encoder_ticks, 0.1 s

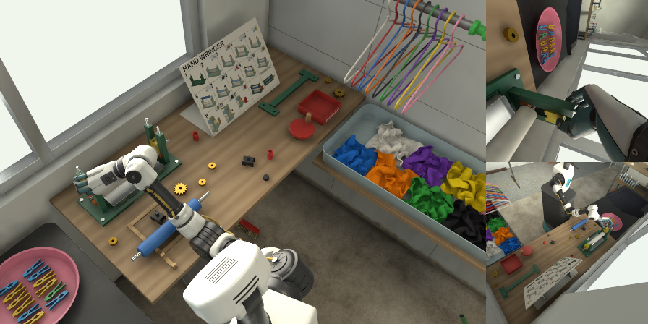R joints 62 12 85 43 -79 -92, 754 -239 153, 83 -12 -55, 15 99 1, 28, tips 21 32 124, 23 72 128, 4 77 125, -13 77 122, -27 79 109. Torso joints 194. Base. Camera -39 252 1255, 29 -55 -78, -89 -46 0
2755,2189,3019,2537,1153,1005,28,21,32,124,23,72,128,4,77,125,-13,77,122,-27,79,109,194,0,0,2048

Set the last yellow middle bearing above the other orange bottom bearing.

2719,2188,3016,2541,1185,984,13,22,38,122,22,66,127,4,77,125,-13,76,122,-28,79,109,194,0,0,2048
